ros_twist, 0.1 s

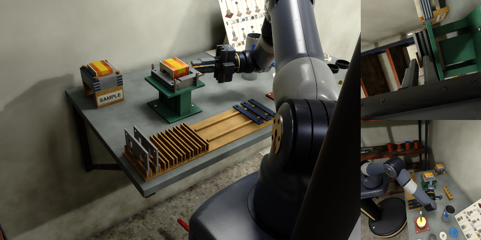R 578 -155 121, 32 95 1, 1 1 -100, 13. Base. Camera -153 405 566, 67 -47 -58, -56 -83 1

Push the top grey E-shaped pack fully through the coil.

twist: {linear: {x: 0.036, y: -0.010, z: 0.053}, angular: {x: -0.13, y: 0.01, z: 0.00}}
gripper: {position: 0.013}
cmd_vel: {linear: {x: 0.000, y: 0.000}, angular: {z: 0.00}}
